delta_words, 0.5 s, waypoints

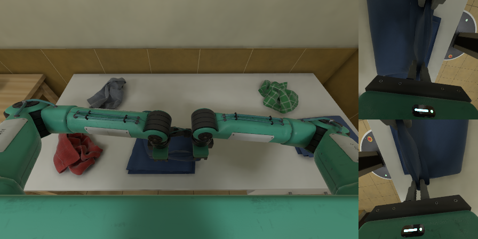R 70 584 251, 0 100 1, 0 -1 100, 11. L -61 583 245, 0 100 1, 0 1 -100, 10. Base. Head 0 54. Camera 1476, 0 82 58, 100 0 0

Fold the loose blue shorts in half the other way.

R down 51 near 43 tipaway 0 close 3 L down 50 near 43 close 3 B500500500 E499500
